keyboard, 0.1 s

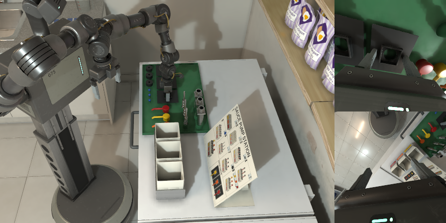R -236 892 945, 0 100 0, 58 0 82, 110. L 3 1404 1421, 0 100 -1, 5 -1 -100, 73. Base. Camera 1434, 0 74 67, 100 0 0

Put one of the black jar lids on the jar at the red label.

L> f1 x25
